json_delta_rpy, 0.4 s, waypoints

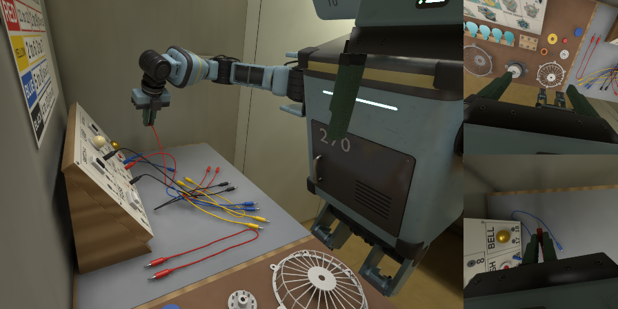R 461 -532 178, 7 -37 -93, -98 -20 0, 10. L 398 220 369, 0 0 -100, 0 -100 0, 110. Base. Camera 621 319 441, -47 -79 -41, -87 48 7

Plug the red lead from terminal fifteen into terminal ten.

{"right": {"position": {"x": 20.7, "y": 126.6, "z": 48.4}, "rotation": {"roll": 7.1, "pitch": 1.3, "yaw": 25.9}, "grip": 0.00}, "left": {"position": {"x": 0.4, "y": 0.1, "z": -0.1}}, "base": {"forward": -0.1, "left": 0.0, "turn_left": 0.0}}
